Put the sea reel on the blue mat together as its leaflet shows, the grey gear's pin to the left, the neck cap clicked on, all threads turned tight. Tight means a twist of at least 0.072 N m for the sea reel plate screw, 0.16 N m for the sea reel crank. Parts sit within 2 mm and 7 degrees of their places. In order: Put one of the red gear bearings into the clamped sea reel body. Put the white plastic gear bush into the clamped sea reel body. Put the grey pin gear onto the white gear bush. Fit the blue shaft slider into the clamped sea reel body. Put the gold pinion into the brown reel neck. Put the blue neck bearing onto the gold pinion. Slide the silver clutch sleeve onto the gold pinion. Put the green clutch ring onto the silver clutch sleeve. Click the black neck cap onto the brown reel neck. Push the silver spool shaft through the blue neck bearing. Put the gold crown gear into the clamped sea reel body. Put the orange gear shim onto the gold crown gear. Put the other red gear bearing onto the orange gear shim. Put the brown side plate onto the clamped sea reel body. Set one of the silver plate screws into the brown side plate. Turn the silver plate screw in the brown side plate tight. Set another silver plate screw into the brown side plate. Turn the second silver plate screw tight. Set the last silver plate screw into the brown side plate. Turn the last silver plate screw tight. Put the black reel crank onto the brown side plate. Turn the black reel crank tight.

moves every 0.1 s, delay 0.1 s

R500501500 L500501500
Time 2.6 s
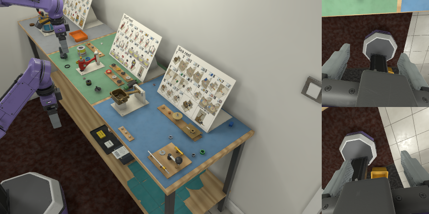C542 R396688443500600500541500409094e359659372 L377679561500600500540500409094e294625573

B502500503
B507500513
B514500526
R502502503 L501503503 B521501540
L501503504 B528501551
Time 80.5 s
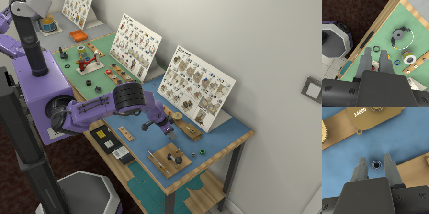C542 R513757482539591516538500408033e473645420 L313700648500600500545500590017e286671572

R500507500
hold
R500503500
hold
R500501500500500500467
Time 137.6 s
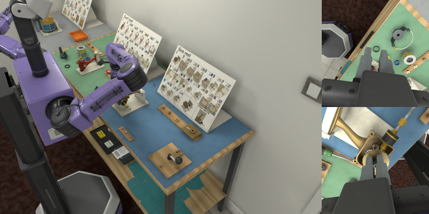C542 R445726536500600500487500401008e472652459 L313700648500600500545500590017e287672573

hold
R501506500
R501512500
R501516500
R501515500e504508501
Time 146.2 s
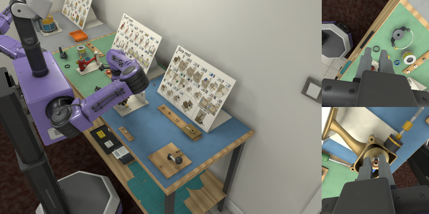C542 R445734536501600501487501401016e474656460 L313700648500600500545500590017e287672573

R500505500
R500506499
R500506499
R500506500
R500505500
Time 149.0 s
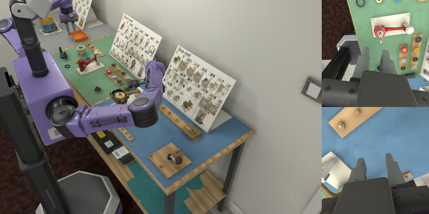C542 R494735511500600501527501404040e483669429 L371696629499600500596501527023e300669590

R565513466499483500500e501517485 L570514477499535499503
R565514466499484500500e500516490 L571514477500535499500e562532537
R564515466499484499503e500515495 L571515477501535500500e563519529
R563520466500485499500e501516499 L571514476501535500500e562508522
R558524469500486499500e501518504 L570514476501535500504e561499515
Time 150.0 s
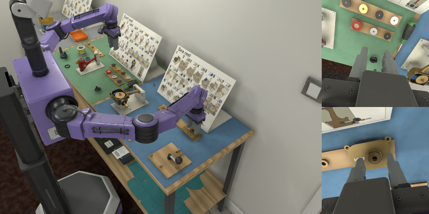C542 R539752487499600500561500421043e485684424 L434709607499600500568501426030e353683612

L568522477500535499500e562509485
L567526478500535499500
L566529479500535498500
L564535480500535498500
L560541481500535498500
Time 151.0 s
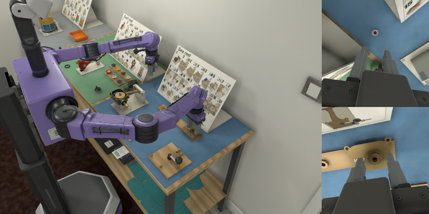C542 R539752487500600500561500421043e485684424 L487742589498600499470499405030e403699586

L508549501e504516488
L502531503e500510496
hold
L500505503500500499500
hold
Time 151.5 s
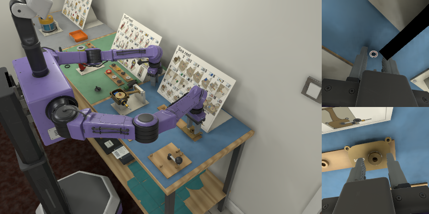C542 R539752487500600500561500421043e485684424 L490758588500600500462500408030e406705580

L500501501
hold
L500504501
L501507501
L501509501
L501508501
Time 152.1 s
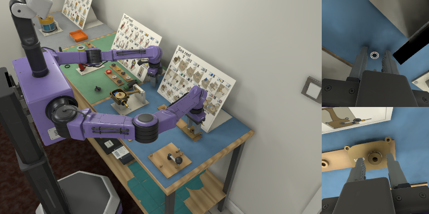C542 R539752487500600500561500421043e485684424 L490759589500600500461500408030e406705579

L500506500
L500504500
hold
hold
L500501500
L500501500500500500470
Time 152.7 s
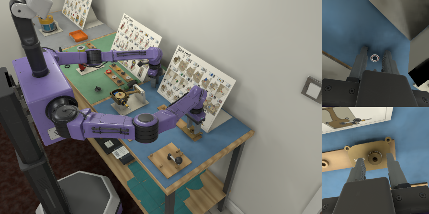C542 R539752487500600500561500421043e485684424 L490761589500600500462500408030e407705579

hold
hold
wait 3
L499489499500499500500
L496477496500496500500
L488461486500487500500e489496517
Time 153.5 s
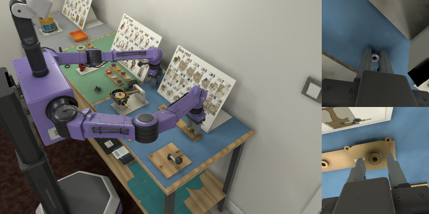C542 R539752487500600500561500421043e485684424 L490759589500600500462500407015e406705580

L478455475500477500500e482497523
L469453465500469500500e478494527
L463457459500466501500e479486527
L459462455499465502500e481480525
L458466452498465502500e483472523
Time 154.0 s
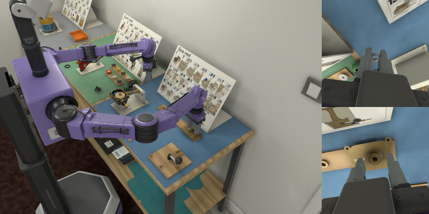C542 R539752487500600500561500421043e485684424 L481740578502600502495502400015e398703590

L456469451498464502500e485468520
L455473449498464502500e488464516
L454478448499464502500e490465512
L454483448499464501500e493466508
L456492450499466501500e495473505
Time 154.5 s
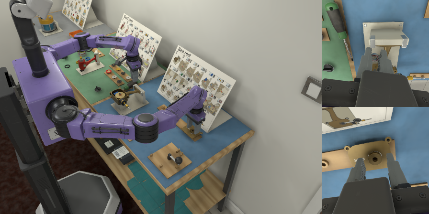C542 R539752487500600500561500421043e485684424 L459726553501600501553501415015e390688599

L459503454499471501500e498482502
L471515467499480501500
L482524480499488501500
L493521492
hold
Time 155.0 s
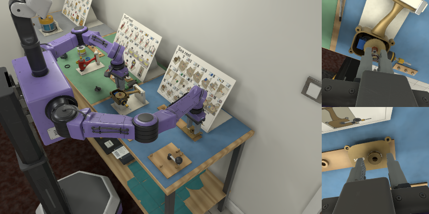C542 R539752487500600500561500421043e485684424 L445729538500600501579501438015e390685600

hold
hold
L500504500
L500507500
L500508500
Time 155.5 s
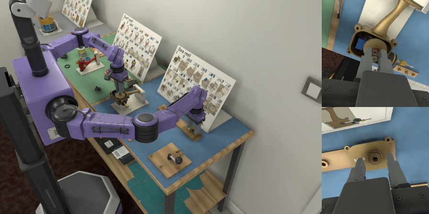C542 R539752487500600500561500421043e485684424 L445731537500600500579500439015e390686600

L500507500
L500505500
L500505500
L500505500
L500505500
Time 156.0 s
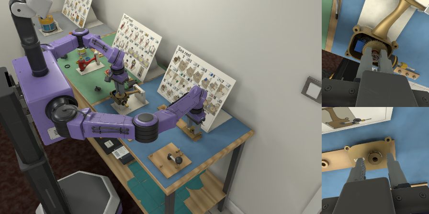C542 R539752487500600500561500421043e485684424 L445734537500600500579500439015e390687600

L500505500
L500506500e500504500
Le500504500
L500504500
hold
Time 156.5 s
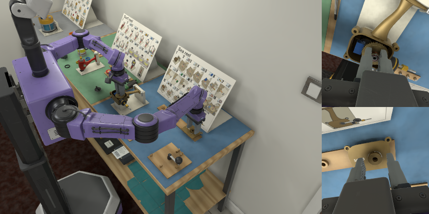C542 R539752487500600500561500421043e485684424 L445735537500600500579500439015e390689600

L499502500
hold
hold
hold
L500501500500500500510
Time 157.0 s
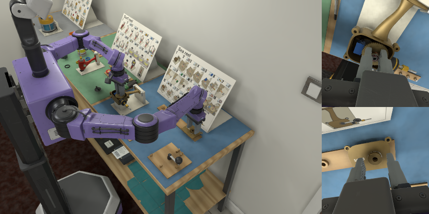C542 R539752487500600500561500421043e485684424 L445736538500600500579500439015e390689600

L500501500500500500508
hold
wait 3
R500505501
R499508501
R499511501
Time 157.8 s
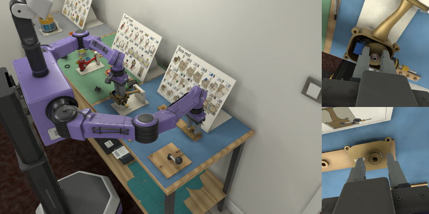C542 R539753487500600500561500421043e485685425 L445736537500600500579500439023e390689600

R500510500
R500508500
R500505499
hold
R500502499
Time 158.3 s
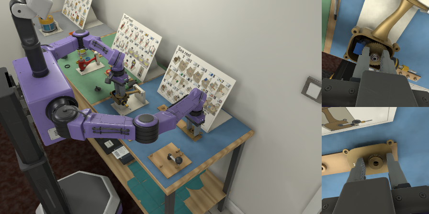C542 R539756488500600500561500421043e485686425 L445736537500600500579500439023e390689600

hold
R500502500500500500460
R500501500500500500460
R500501500500500500460
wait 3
R500501500500500500465
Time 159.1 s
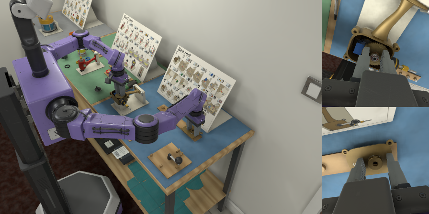C542 R539756487500600500561500421027e485686425 L445736537500600500579500439023e390689600

hold
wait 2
R497490502 L499490501
R492478504 L497478505
R477468513 L490466518e485478511
R459467521e498483491 L481463533e469479518
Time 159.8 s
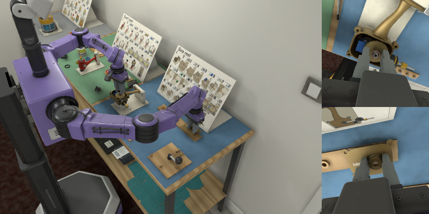C542 R536750489500600500561500421027e485682423 L444729539500600500579500439023e388685601

R445471529e498484493 L472466548500499500500e454482522
R439477532e499487498 L467471557500498500500e443485522
R437481533e499484504 L466475561e439488519
R436483533e500484510 L466477562e438491514
R435484534e500483515 L465477561500499501500e438493509
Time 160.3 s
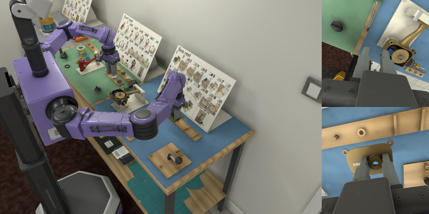C542 R510739503501600500561500421027e484676423 L431715564501600500580499440023e363679610

R435484534e500483520 L465477562500498501500e441496504
R435484534e499482525 L465478562
R436484534e498482529 L465478563501498501500
R435484534e496481533 L465478562
R435484533e494481536 L465478562501498501500
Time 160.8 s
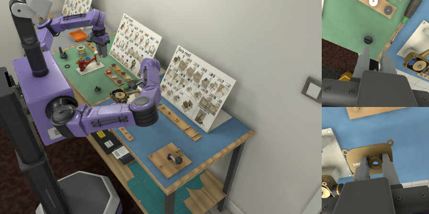C542 R484732516501600500561500421027e484670431 L417706589501600500581499442023e342678611

R436484533e491479539 L466480561
R436486533e488480542 L467483558
R437490533e485482544 L475494545
R440496531e484487543 L483504530
R453507524e487495536 L492508515
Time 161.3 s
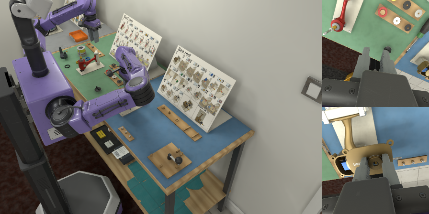C542 R455726531501600500561499421027e480661449 L403698613500600500582500443023e328679608

R470515516e492502525
R486515507
L501502499
R500503500
hold
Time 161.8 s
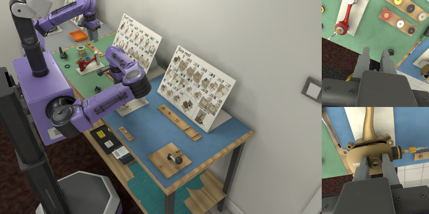C542 R445730537500600500561500421027e476661460 L402700615500600500582500443023e326679607

hold
R500505500
R499509499
R499510499
R500508499
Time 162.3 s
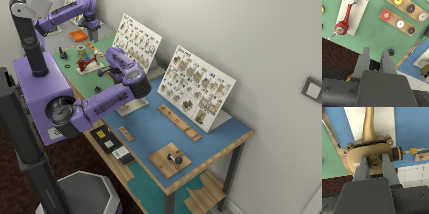C542 R444732537500600500561500421027e476662460 L402700615500600500582500443023e326679607

R500507500
R500506500
R500505500
R500504500
R500504500
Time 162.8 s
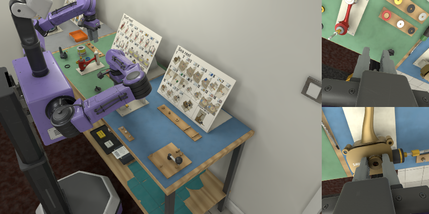C542 R444734537500600500561500421027e476663460 L402700615500600500582500443023e326679607

R500504500
R500504500
hold
R500503500
hold
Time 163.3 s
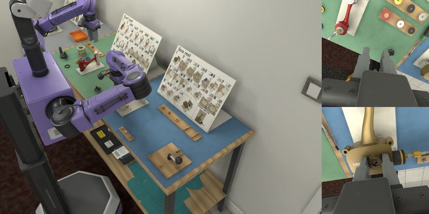C542 R444735537500600500561500421027e476663461 L402700615500600500582500443023e326679607

hold
hold
R500501499500500499510
R500501499500500499509
hold
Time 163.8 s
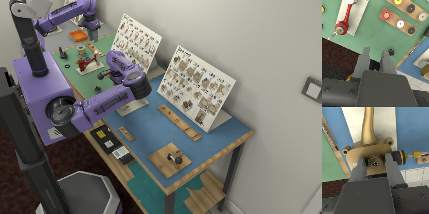C542 R444735537501600500561500421036e476663461 L402700615500600500582500443023e326679607

hold
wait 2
R500490500500499500500e500496497
R500477498500497500496e499490494
R501463492500488500500e500485487
R502459482500478500496e503486479
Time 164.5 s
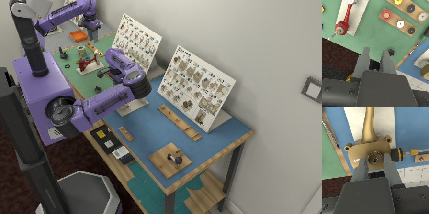C542 R444730536501600500563500422032e476662460 L402700615500600500582500443023e326679607

R504472467500469500500e510496466
R506492453500465500495e515509456
R508515443499460500500e518523449
R509529440499457500497e517534446
R508540442499455500500e513540446
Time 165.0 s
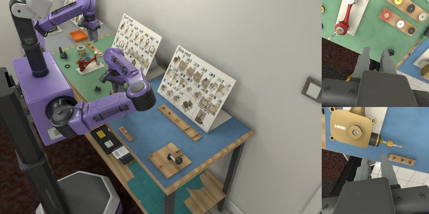C542 R447724519501600501593500462020e481663444 L402700615500600500582500443023e326680607

R506547446499455500500e508543447
R505553452499456500500e502544453
R504556460498459500500e498545460
R503552473499470500500
R501542486499482500500
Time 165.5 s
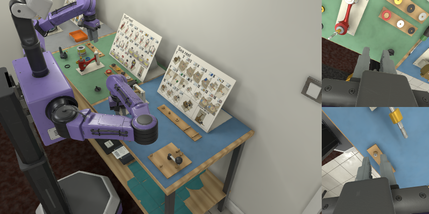C542 R449745497500600501596500528020e484683422 L402700615500600500582500443023e326680607

R500526495
hold
hold
hold
hold
R500504500
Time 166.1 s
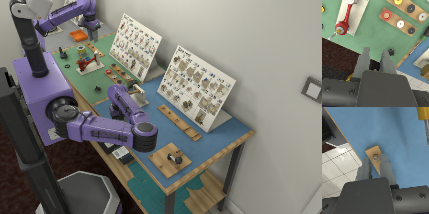C542 R450754495500600500592500538020e483690418 L402700615500600500582500443023e326680607

R500506500
R500508500
R500507500
R500506500
R500504500
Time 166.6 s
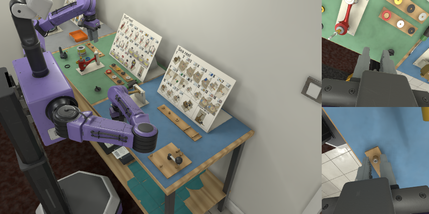C542 R449756495499600500593501538020e483691419 L402700615500600500582500443023e326680607

R500503500500500499500
hold
hold
hold
R500501500500500500480
hold
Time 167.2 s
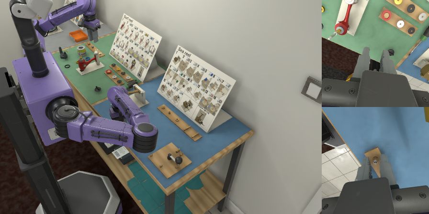C542 R449757495500600500593500538020e483691419 L402700615500600500582500443023e326680607

hold
hold
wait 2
R500489501500497500500
R499476503500491500500e501489502
R497465508500474500500e502487508
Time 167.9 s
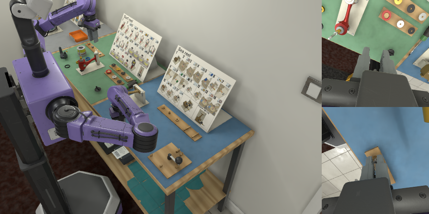C542 R450755495500600500592500540008e484691419 L402700615500600500582500443023e326680607

R494465513500456500500e503488515
R492468520500444500500e504490524
R491473524500440500500e503496530
R490476527500440500500e502499534
R489478528500440500500e501502535
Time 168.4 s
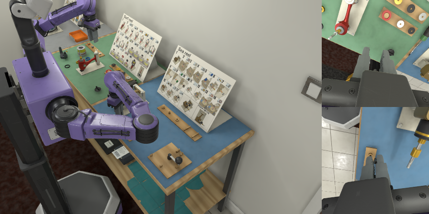C542 R447740503500600500542500591008e485687426 L402700615500600500582500443023e326680607

R488480529500440500500e500503535
R488482530500440500500e498505537
R488484531501440500500e495508538
R487486532501440500500e493512538
R487488533501440500500e490511540
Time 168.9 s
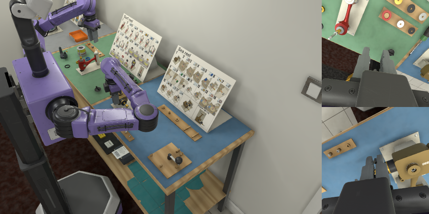C542 R441731516500600500452500588008e484689443 L402700615500600501582501443023e326680607

R487491534500440500500e487515541
R486494534500440500500e484517541
R486496535500440500500e481519540
R486499535501441500500e481512537
R486502534501445500500e483503532
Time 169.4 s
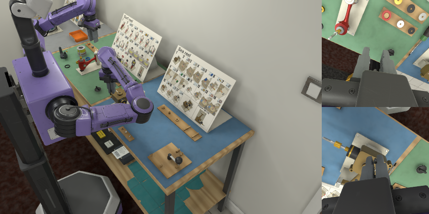C542 R435726533500600499400500503008e476697465 L402700615500600500582500443023e326679607

R489509528501458500500e485504525
R492515521501473500500
R496514512501487500500
R498508505
hold
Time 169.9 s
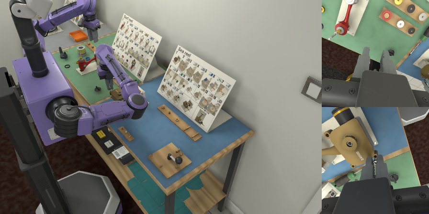C542 R431730542500600500408500462008e471701472 L402700615500600500582500443023e326680607

hold
hold
R500505500
R500508501
R500509501
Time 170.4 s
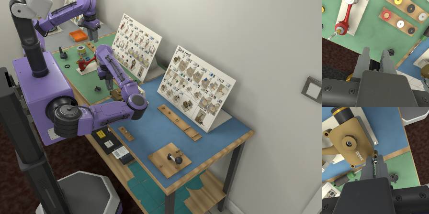C542 R431731542500600500408500462008e471702472 L402700615500600500582500443023e326680607

R500507500
R500506500
R500506500
R500505500
R500505500
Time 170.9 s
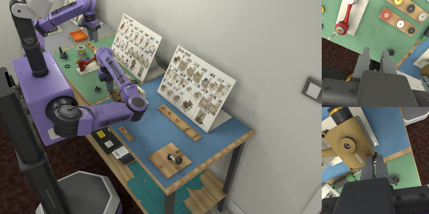C542 R431734542500600500407500462008e470704472 L402700615500600500582500443023e326680607

R500504500
R500504500
R500504500
R500503500
hold
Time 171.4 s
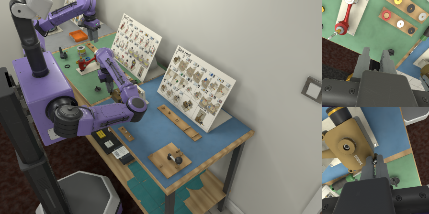C542 R431735542500600500407500462007e470705472 L402700615500600500582500443023e326680607

hold
R500502500500525500500e504490499
R500502500500550500500
R500502500500568500500e509472498
R500502500500571500500
R500502500500571500500e507470498
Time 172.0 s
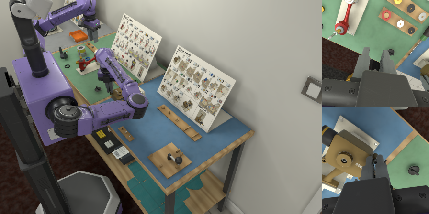C542 R431735542500600500402500520007e472699471 L402699615500600500582500443023e326679607

R500502500500572500500e505471499
R500502501499572500500
R500502501499572500500e503469500
R500502501500571500500
R500502501500571500500e500470499
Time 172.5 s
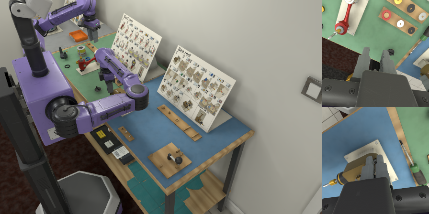C542 R431735542500600500487500599007e475683470 L402699615500600501582500443023e326679607

R500502501500572500500
R500502501500572500500e497469499
R499502501500572500500e495470500
R499502501500571500500
R499502501500572500500e492469500
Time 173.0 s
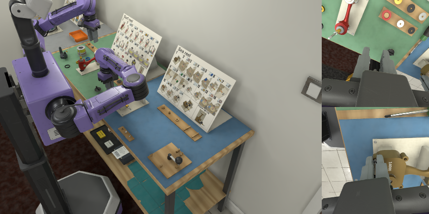C542 R431735542500600500583500555007e473670470 L402699615500600501582501443023e326680607

R499502501500572501500
R499501501500572501500e489470501
R499501501500571501500
R499501501500571500500e484469502
R499501501500571500500
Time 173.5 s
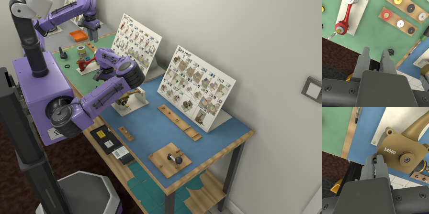C542 R431735542500600500591500459007e469658471 L402699615500600500582500443023e326679607

R499501501500572500500e480470502
R499501501500572500500
R499501501500572500500e476472503
R499501501500567500500
R499501501500547500500
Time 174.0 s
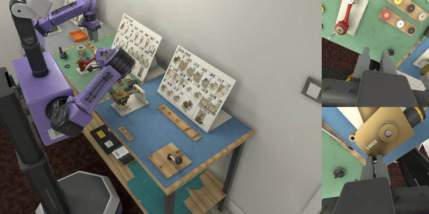C542 R431735542500600500492500400007e457642472 L402699615500600500582501443023e326679607

hold
hold
hold
R500501500500500500500
hold
hold
